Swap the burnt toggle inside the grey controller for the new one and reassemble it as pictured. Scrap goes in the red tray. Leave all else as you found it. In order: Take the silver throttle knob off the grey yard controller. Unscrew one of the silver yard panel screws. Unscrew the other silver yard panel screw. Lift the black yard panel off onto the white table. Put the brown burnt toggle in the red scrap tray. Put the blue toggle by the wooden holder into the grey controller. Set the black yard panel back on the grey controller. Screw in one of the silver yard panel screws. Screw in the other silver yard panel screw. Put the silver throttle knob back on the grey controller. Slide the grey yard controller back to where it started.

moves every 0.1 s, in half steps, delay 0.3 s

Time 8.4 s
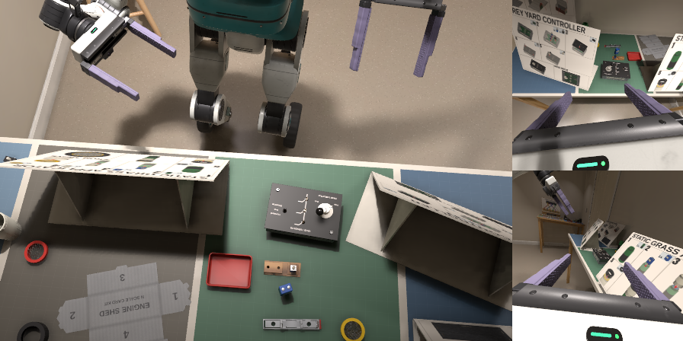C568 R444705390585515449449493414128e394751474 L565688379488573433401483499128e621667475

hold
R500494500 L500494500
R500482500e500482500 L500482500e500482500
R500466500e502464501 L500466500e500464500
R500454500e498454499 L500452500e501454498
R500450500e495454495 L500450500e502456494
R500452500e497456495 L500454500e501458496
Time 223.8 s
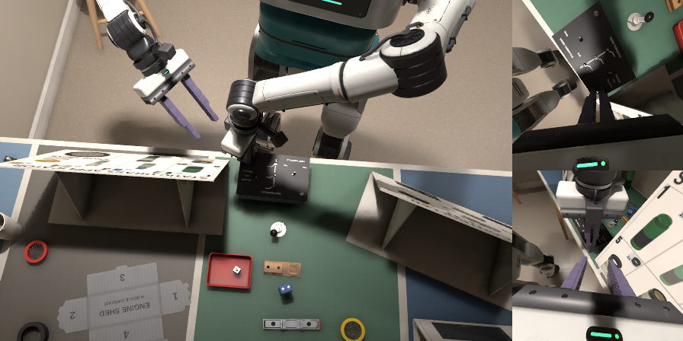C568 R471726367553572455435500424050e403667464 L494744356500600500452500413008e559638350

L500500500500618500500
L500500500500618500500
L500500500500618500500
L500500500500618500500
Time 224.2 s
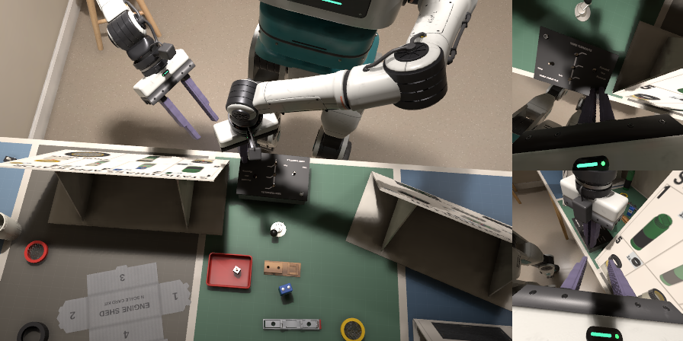C568 R471726367553572455435500424050e403667464 L494744356500600500407500463008e561643347

L500500500500620500500
L500500500500620500500
L500500500500618500500
L500500500500618500500
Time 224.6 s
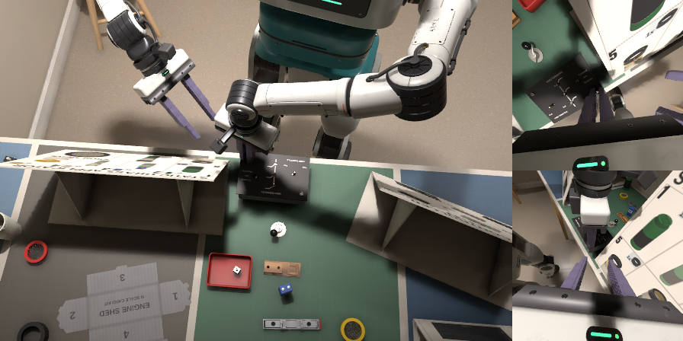C568 R471726367553572455435500424050e403667465 L494744356500600500419500559008e563647345

L500500500500620500500e503512496
L500500500500620500500
L500500500500620500500
L500500500500620500500
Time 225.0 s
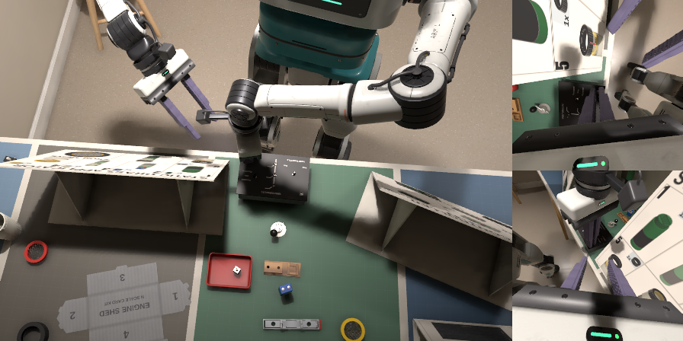C568 R471726367553572455435500424050e403667465 L494744356500600500496500600008e564651343

L500500500500620500500
L500500500500620498500
L500500500500620498500e500504500
L500500500500618500500
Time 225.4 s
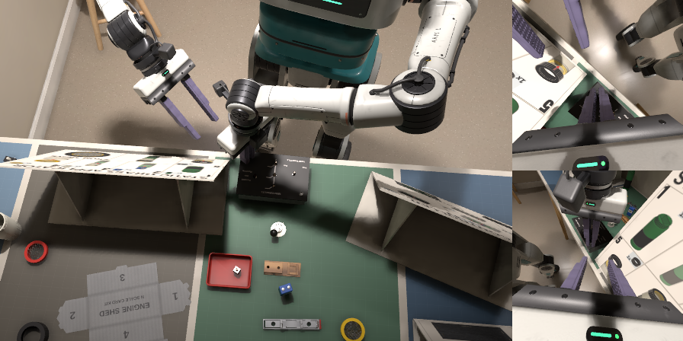C568 R471726367553572455435500424050e403667464 L494744356500600500576501565008e565654343

L500500500500618500500
L500500500500620500500
L500502500500620500500
L500502500500618500500
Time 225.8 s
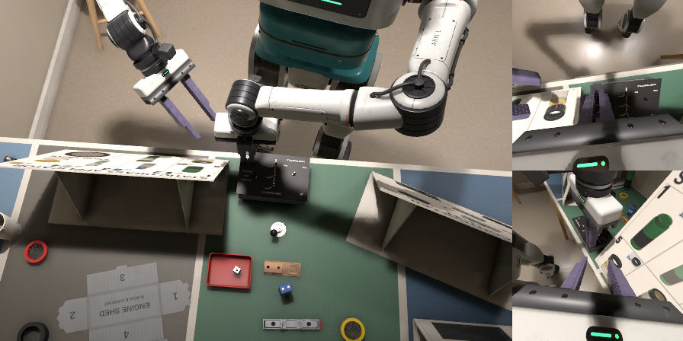C568 R471726367553572455435500424050e403667464 L494744356500600500598500482008e565656342

L500502500500610500500
L500502500500586500500
L500502500498558500500
L500502500498530500500
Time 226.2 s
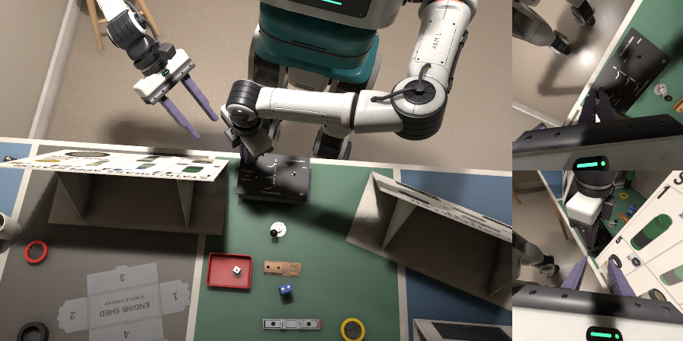C568 R471726367553572455435500424050e403667465 L494744356500600500557500418008e566658342

hold
hold
hold
hold
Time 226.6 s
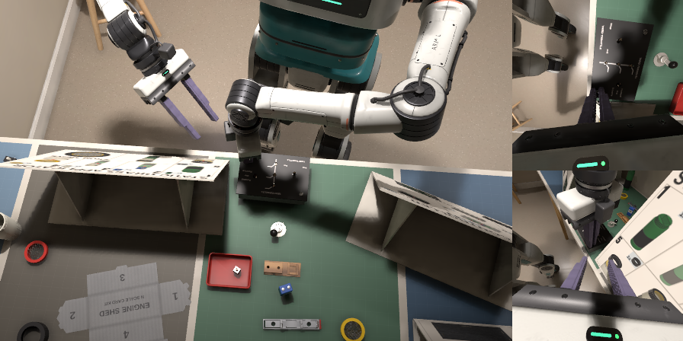C568 R471726367553572455435500424050e403667465 L494744356500600500514500401007e566659342

L500502500500500500512
hold
hold
hold
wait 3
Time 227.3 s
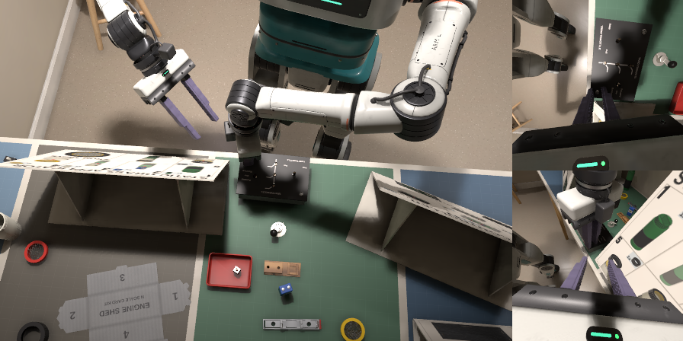C568 R471726367553572455435500424050e403667464 L494744356500600500513500401019e566659342

hold
L500490500500476502500e502484500
L500476500497450504531
L501466492495426505500
L506466487497408508500
L513476472498398512500
L521488461498396514500
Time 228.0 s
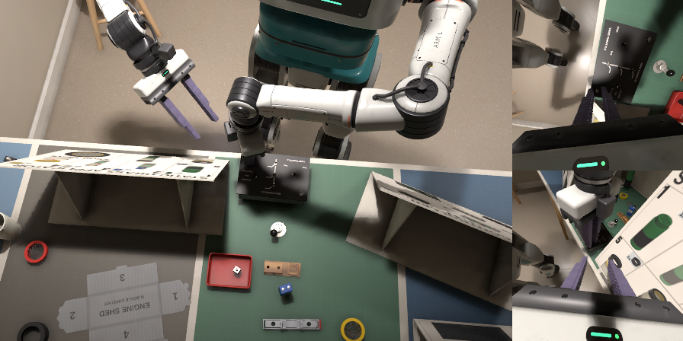C568 R471726367553572455435500424050e403667465 L494741356499600498531499405019e566656342

L525496456500394514500
L526498454502394514500
L526500452501394516500
L526500452503396519500e544490493
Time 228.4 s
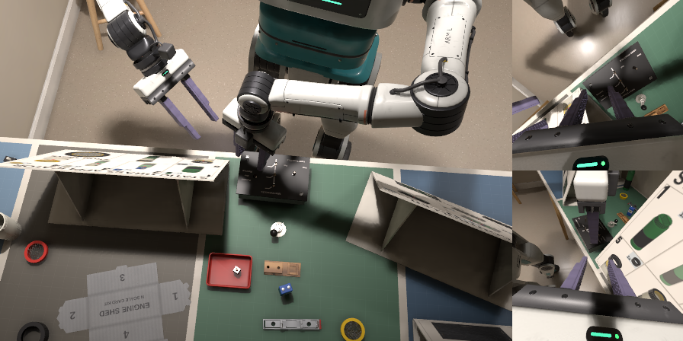C568 R471726367553572455435500424050e403667465 L497736351494600493587502450050e573652340

L526498452505396521500
L528498454505396521500
L526498454506396523500
L526498452508396526500
